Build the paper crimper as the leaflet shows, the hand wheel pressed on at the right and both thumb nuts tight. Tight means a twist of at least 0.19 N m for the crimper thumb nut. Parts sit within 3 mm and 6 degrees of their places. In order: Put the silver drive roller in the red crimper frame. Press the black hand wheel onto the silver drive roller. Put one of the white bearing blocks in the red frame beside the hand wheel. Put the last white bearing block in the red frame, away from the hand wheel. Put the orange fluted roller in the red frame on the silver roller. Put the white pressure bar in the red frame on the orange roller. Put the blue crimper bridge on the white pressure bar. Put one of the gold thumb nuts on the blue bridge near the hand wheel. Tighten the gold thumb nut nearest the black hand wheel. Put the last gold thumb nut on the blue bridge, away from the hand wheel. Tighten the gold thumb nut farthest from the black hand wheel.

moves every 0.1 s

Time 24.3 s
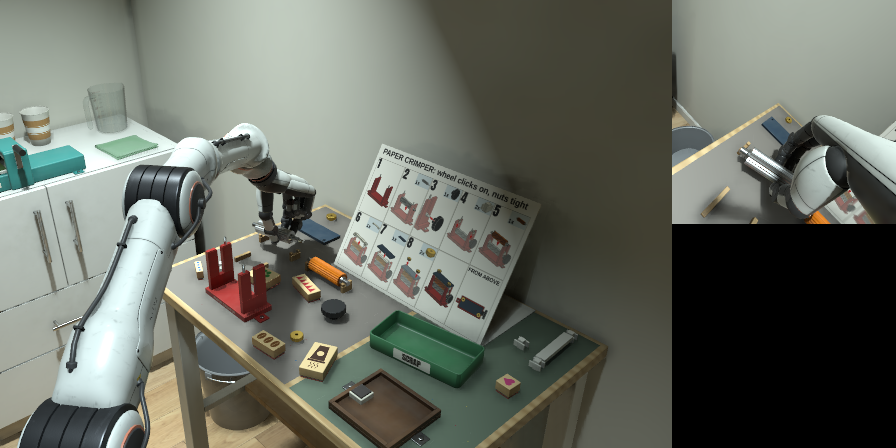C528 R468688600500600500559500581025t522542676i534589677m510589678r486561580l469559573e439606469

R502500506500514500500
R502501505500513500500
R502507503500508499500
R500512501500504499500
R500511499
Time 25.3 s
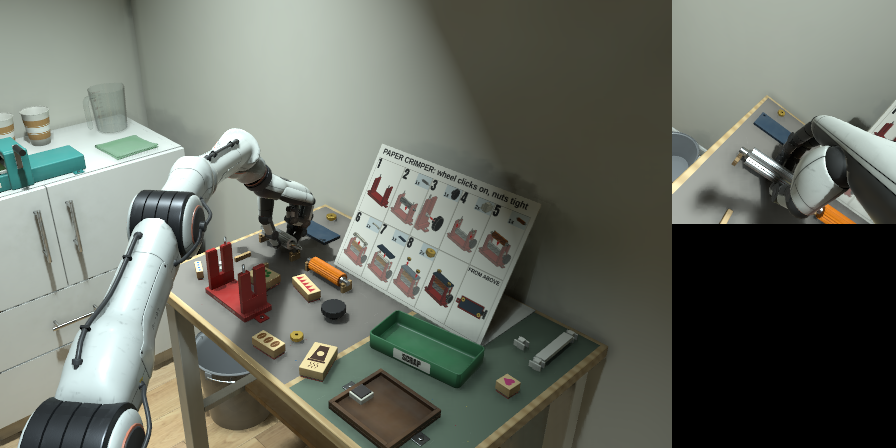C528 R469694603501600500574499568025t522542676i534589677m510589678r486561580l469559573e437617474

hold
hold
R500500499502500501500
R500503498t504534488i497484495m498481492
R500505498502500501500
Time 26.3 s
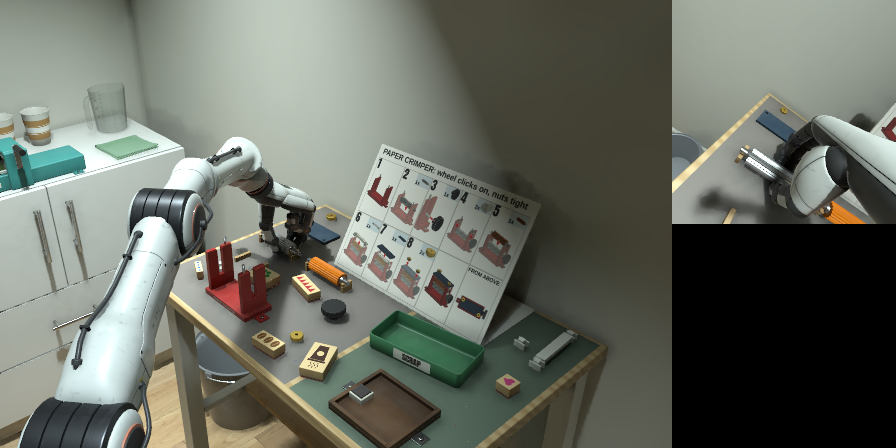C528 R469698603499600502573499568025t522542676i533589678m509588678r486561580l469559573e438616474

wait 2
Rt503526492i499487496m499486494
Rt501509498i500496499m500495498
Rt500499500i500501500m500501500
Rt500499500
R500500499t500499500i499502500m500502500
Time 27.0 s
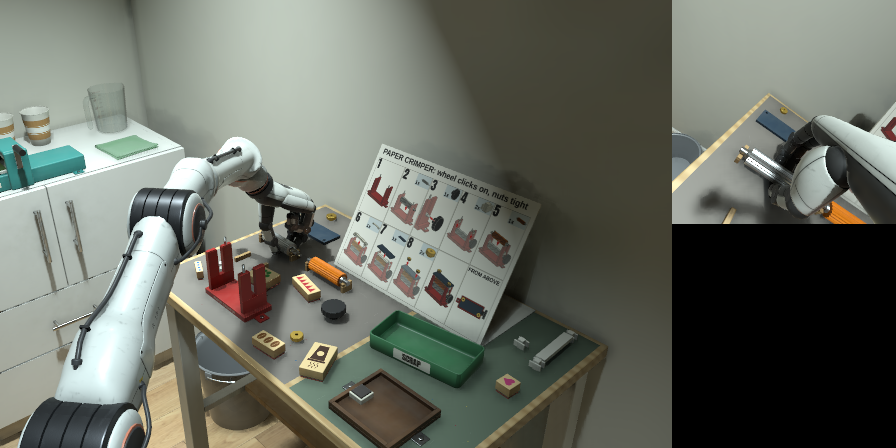C528 R469698603499600502574499568028t522540676i534590678m509590678r486561580l469559573e438616474

Rt500499500i500502500m500502500
Rt500495500i500506500m500507500r500499502l500499502
Rt500493500i500507500m500508500r500498506l501498505
Rt500495500r500498504l500498504
Ri500503500r500498509l501498507
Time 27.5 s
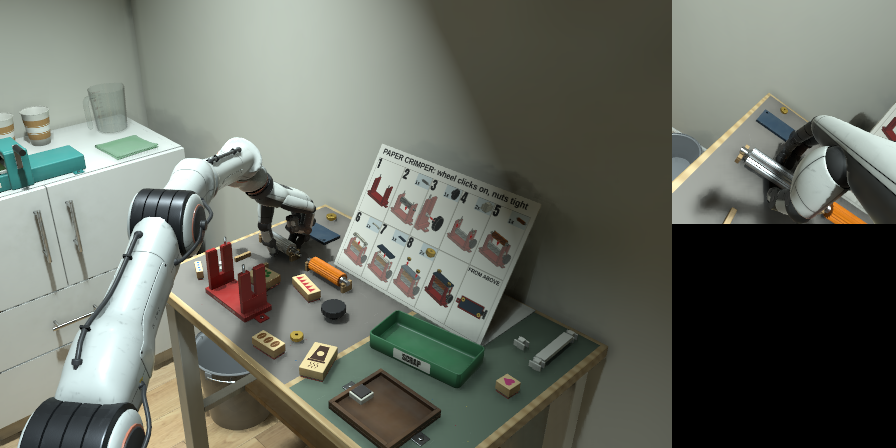C528 R469698603499600502574499568042t521534677i533597678m509598678r486559584l469557576e438617474

R499498499l501499506
R493497505501500498500t500501500r500499507l501499506
R486497511502501496500
R484499512502501496500
R488499510502501497500r500500501
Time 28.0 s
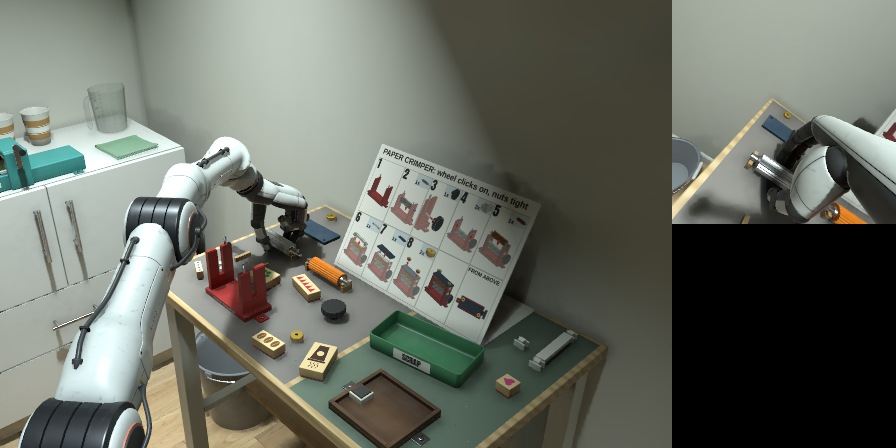C528 R465698607503600504574495567044t522534677i533599678m509599678r486557593l470555584e435622476

R492498507
R496498504501500499500
R498498501
hold
hold
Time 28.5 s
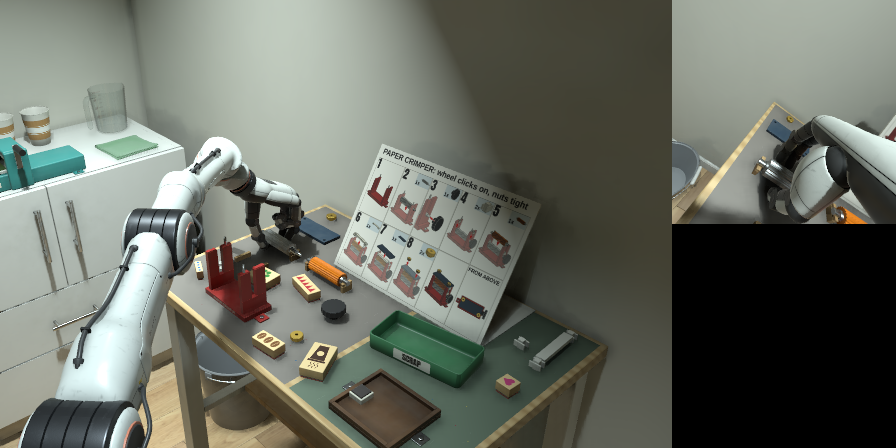C528 R462698610505600505574493567044t522534677i533599678m509599678r486557594l470555584e433626477

hold
Rt500503500i501498500m500497500
Rt500505500i501496500m500495500
Ri500496500m500495500
Rt500504500i500495500m500495500
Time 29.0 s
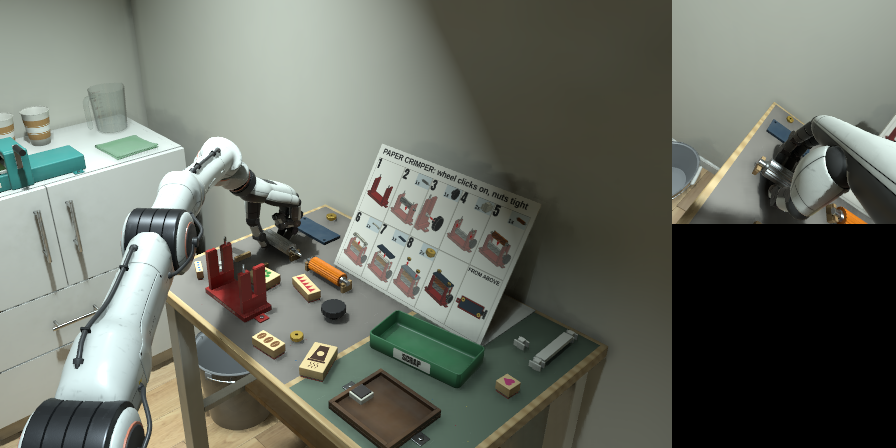C528 R462698610505600505574493567034t522539677i534595678m509594678r486557594l470555584e433626477

Rt500504500i500496500m500495500
Ri500496500m500495500
Rt500504500i500495500m500499500
R500500498t499499500i500495500m500500499
Rt500512497i499495498m500493497r500500498l500500499
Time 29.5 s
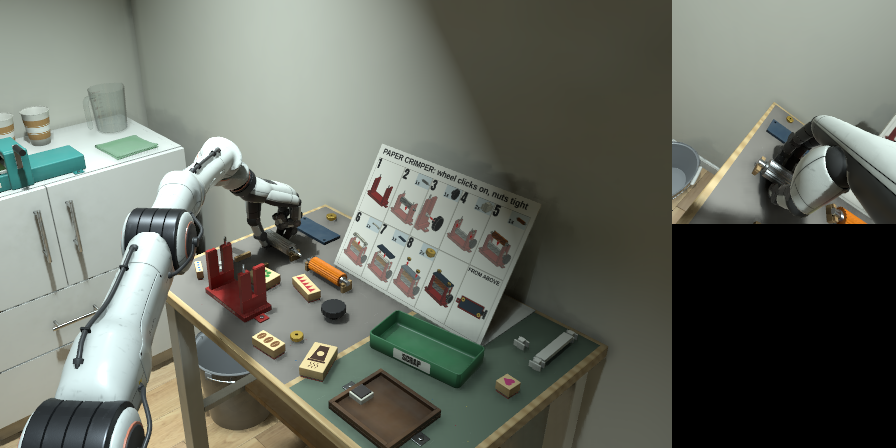C528 R462698610505600506574493567029t522541677i534591678m509592678r486557594l470555584e433626477

Rt502525492i498489496m499486495r500500496l501501497
Rt504536487i497485494m499482493r500500496l501501496
Rr500500496l501501496
Ri498484495r500500496l501501497
Rr500501496l501501497
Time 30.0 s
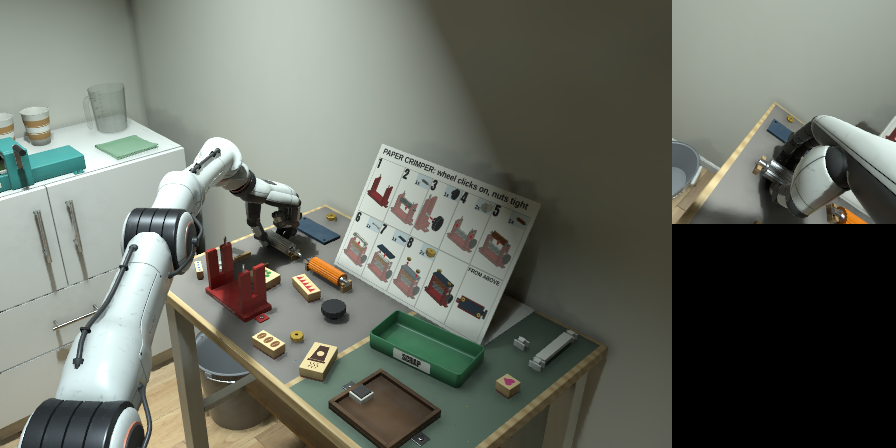C528 R462698610505600505574493567025t521543676i533590677m509590677r486557588l470557579e433626477

Rr500501496l500501497
R500497499
R500492499r499501496l500501497
R500485499
R500482498r499501497l500501497
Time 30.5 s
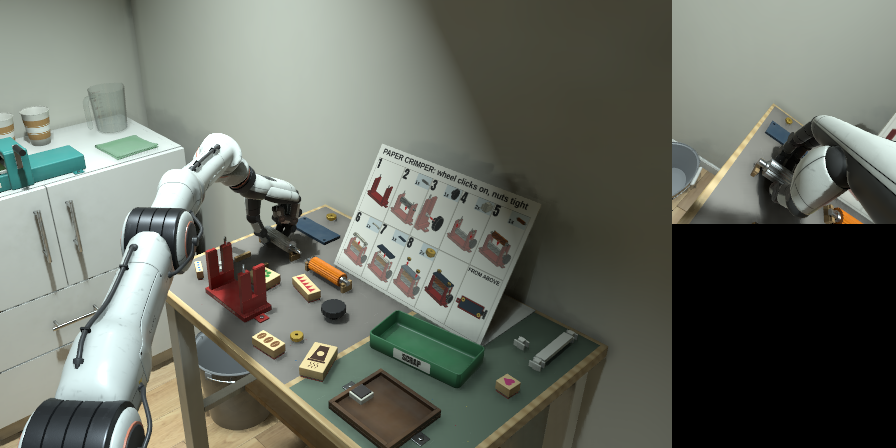C528 R462695610505600506574493567025t522543676i534590678m509590678r486559582l469559574e433626477

R500483498
R501489498r500502498
R501492499
hold
R500497498
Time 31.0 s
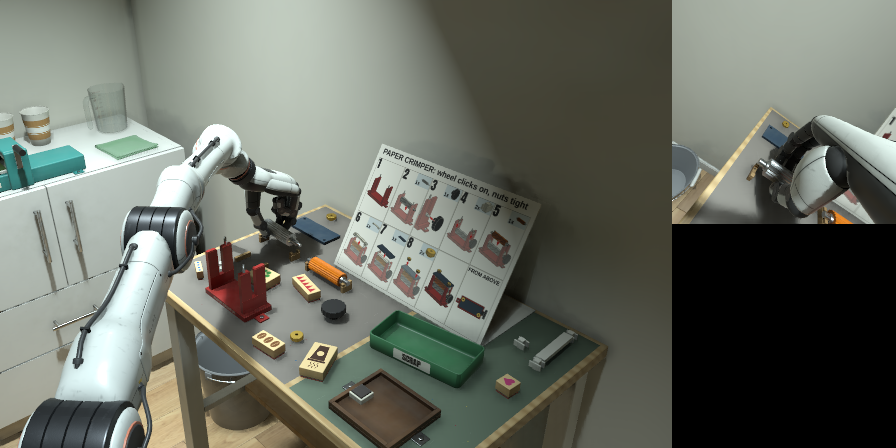C528 R462691610505600505574493567025t522543676i534590678m509590678r486560580l469559573e433625477

hold
hold
R500485498
R500473497
R498466491
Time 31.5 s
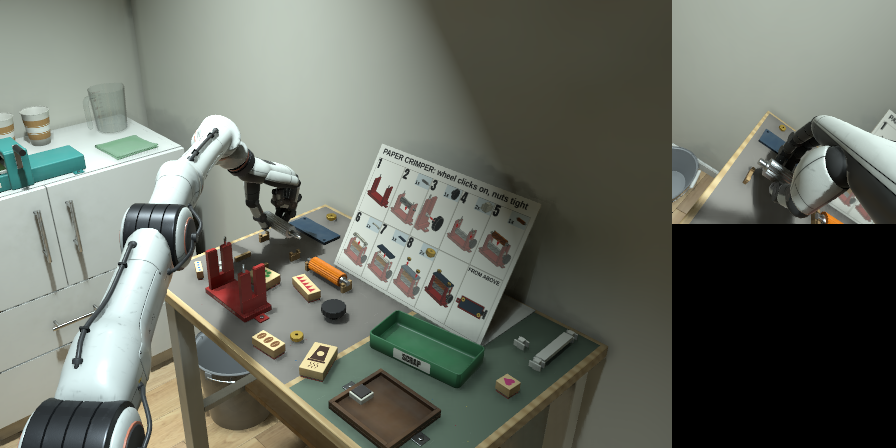C528 R462686610505600506574492567025t522543676i534590678m509590678r486560580l469559573e433624477

R496470485
R493476478
R492486473499500499500
R491490471
R491490468
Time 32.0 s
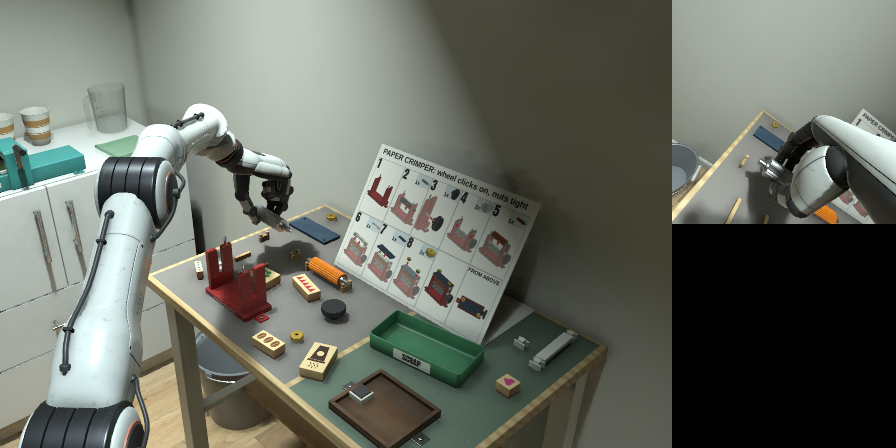C528 R458675598506600506574492567025t522543676i534590678m509590678r486560580l469559573e431600466

R489487460
R486486453
R484485449498499500500
R483485448
R484485449
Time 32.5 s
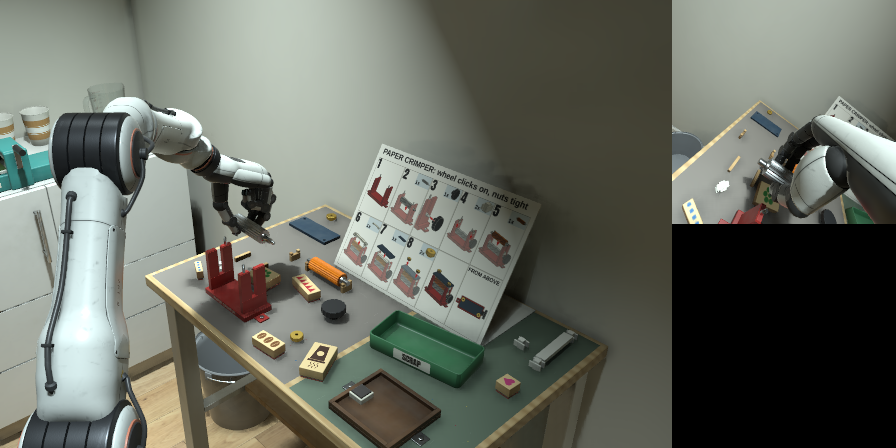C528 R450668572506600506573491568025t522543676i534590678m509590678r486560580l469559573e428577445

R484487451
R487494457497500500500
R490502466
R495511482
R499515494
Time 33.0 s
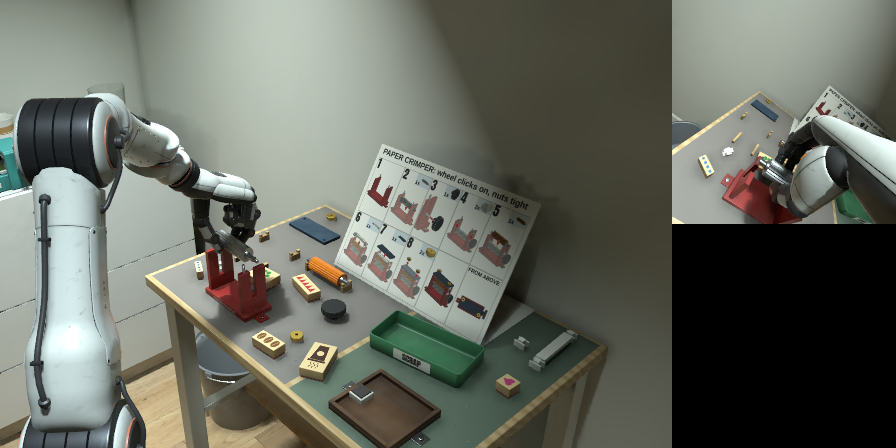C528 R445670555506600505573492568025t522543676i534590678m509590678r486560580l469559573e426568430

R500513499
R500506499
hold
R501499499
hold
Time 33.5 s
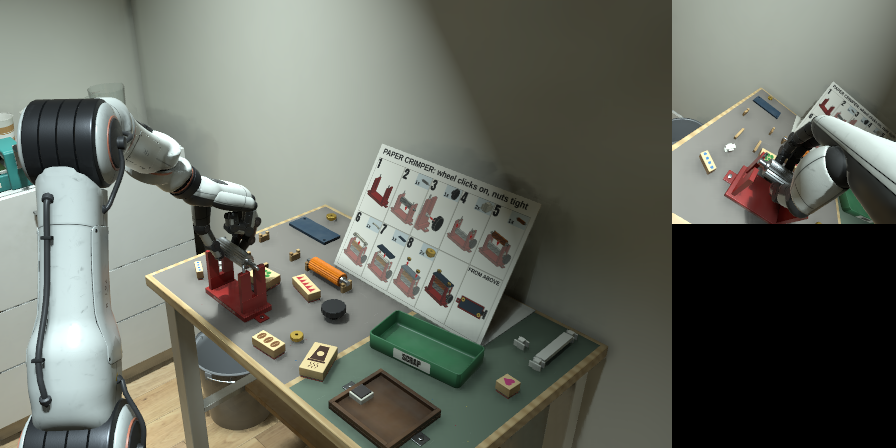C528 R444673555506600504573493568025t522543676i534590678m509590678r486560580l469559573e426569432

hold
R500500499500501499500
R500503500500501498500
R499506500
R500508499
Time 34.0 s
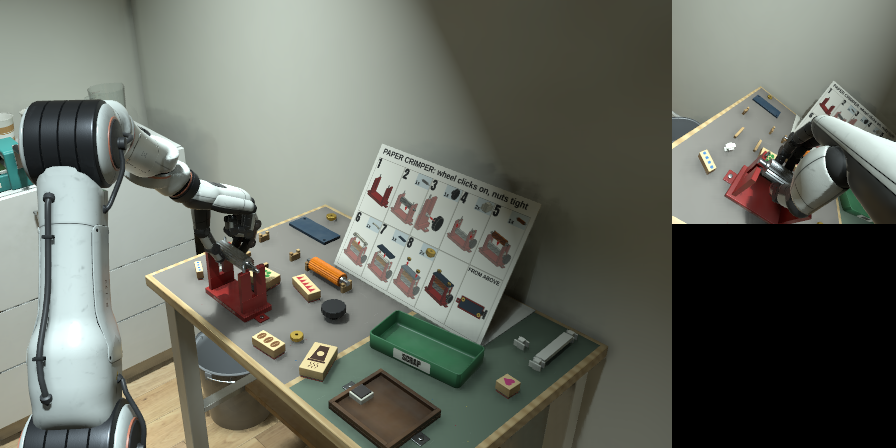C528 R444676555507600503574492567025t522543676i534590678m509590678r486560580l469559573e426569433

R500513499
R500518499
R500521498
R500521498
R501518499
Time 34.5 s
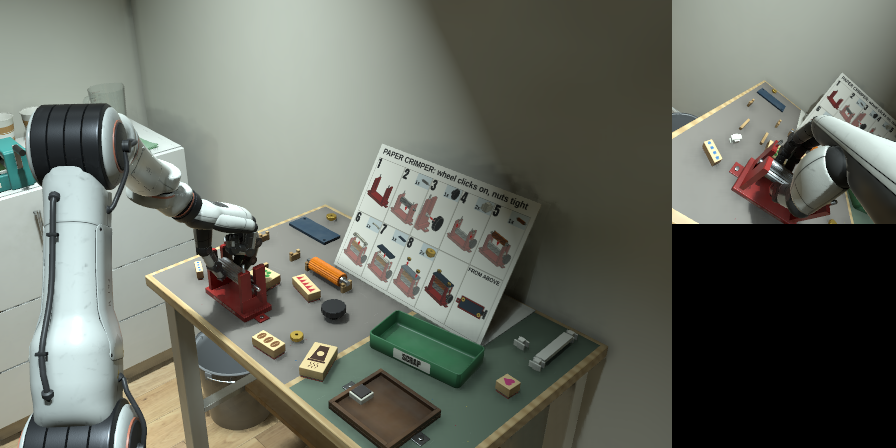C528 R444686555507600503574492567025t522543676i534590677m509590678r486560580l469559573e425572438

R500514499
R500509499
R500505498
R501501498
hold
R500499499
